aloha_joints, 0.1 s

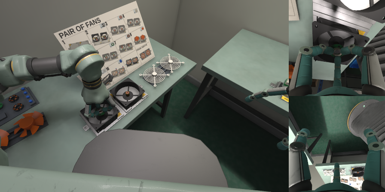R joints 110 80 -91 137 -117 125 91, 297 -356 195, 0 0 -100, -24 97 0, 142, tips 0 -82 147, 71 41 147, -71 41 147. L joints 74 47 -83 126 -135 122 -46, 354 212 47, -15 7 -99, 10 -99 -9, 20, tips 0 19 132, 16 -8 132, -16 -6 132. Torso joints 318. Base. Camera 97 5 543, 57 5 -82, 8 -100 0
[1.299, 0.819, -1.447, 2.205, -2.360, 2.126, -0.808, 0.14, 0.000, 0.019, 0.132, 0.016, -0.008, 0.132, -0.016, -0.006, 0.132, 1.926, 1.402, -1.585, 2.394, -2.050, 2.179, 1.587, 1.00, 0.000, -0.082, 0.147, 0.071, 0.041, 0.147, -0.071, 0.041, 0.147, 0.318, 0.000, 0.000, 0.000]

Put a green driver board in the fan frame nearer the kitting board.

[1.299, 0.819, -1.447, 2.205, -2.361, 2.126, -0.808, 0.04, 0.000, 0.015, 0.129, 0.012, -0.004, 0.129, -0.011, -0.005, 0.129, 1.926, 1.402, -1.585, 2.394, -2.050, 2.179, 1.587, 1.00, 0.000, -0.082, 0.147, 0.071, 0.041, 0.147, -0.071, 0.041, 0.147, 0.319, 0.000, 0.000, 0.000]
